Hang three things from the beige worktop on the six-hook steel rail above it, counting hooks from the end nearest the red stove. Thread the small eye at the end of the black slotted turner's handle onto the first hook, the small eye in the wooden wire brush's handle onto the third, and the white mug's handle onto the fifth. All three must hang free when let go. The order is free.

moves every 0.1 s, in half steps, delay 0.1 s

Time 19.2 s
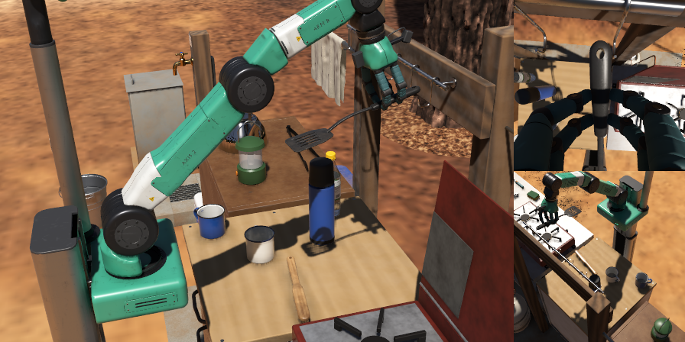C527 R563633587526596506533497406017t518485646i518518646m482516646r482486646e485613565

R504498488503504501500
R505500489
R505506489501504502500
R500506490
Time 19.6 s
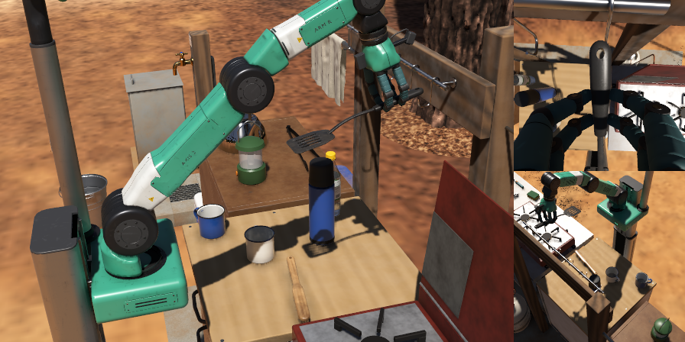C527 R564634584527596507531498405017t518485646i518518646m482516646r482486646e485613563

R501508494i500465482r500533481
R502510496
R502510499
R500510500
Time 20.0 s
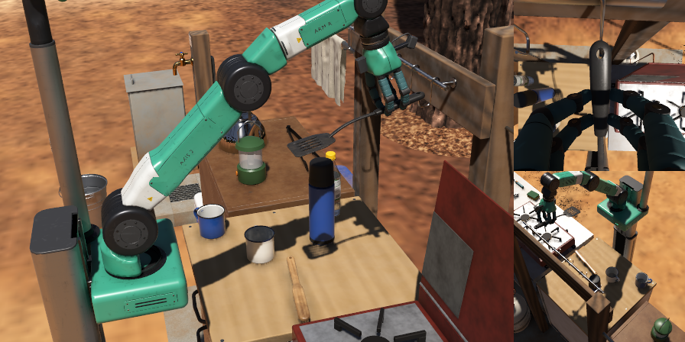C527 R565636583526596507530499404017t518485646i518518646m482516646r482486646e484611562

R500512500
R500512500
R500512500
R500510500
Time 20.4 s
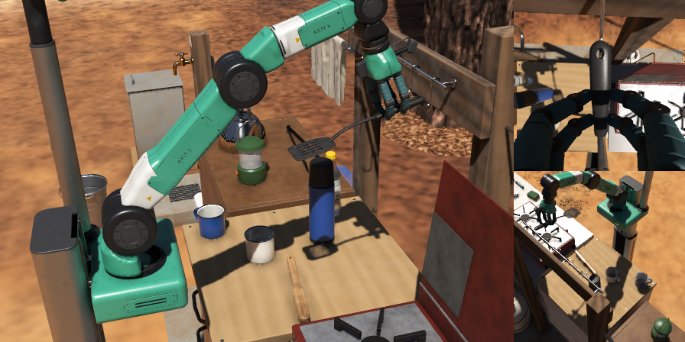C527 R565638583526596507530499405017t518485646i518518646m482516646r482486646e482609562

R501510502
R503506501
R500504500
hold
